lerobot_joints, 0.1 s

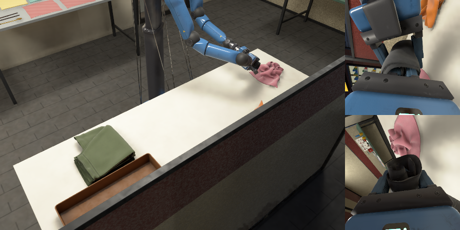R joints 1 19 66 -124 72 21, 605 -45 168, 27 79 -55, -43 -42 -80, 66. L joints -28 5 72 -131 0 -129, 603 -58 175, 86 -45 -22, -27 -4 -96, 13. Torso joints 826. Base. Camera 699 -1733 1246, -26 67 -69, 93 36 0
{"right_j1.pos": 0.7, "right_j2.pos": 18.8, "right_j3.pos": 65.6, "right_j4.pos": -123.6, "right_j5.pos": 71.7, "right_j6.pos": 21.3, "right_grip.pos": 70, "left_j1.pos": -27.7, "left_j2.pos": 5.5, "left_j3.pos": 71.5, "left_j4.pos": -131.4, "left_j5.pos": -0.2, "left_j6.pos": -129.2, "left_grip.pos": 13, "t1.pos": 826.5, "forward.pos": 0.0, "left.pos": 0.0, "turn_left.pos": 0.0}

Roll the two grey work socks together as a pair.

{"right_j1.pos": 0.8, "right_j2.pos": 19.9, "right_j3.pos": 63.5, "right_j4.pos": -123.8, "right_j5.pos": 71.4, "right_j6.pos": 20.5, "right_grip.pos": 69, "left_j1.pos": -27.6, "left_j2.pos": 5.5, "left_j3.pos": 71.5, "left_j4.pos": -131.8, "left_j5.pos": -0.2, "left_j6.pos": -129.0, "left_grip.pos": 15, "t1.pos": 826.5, "forward.pos": 0.0, "left.pos": -0.1, "turn_left.pos": 0.0}
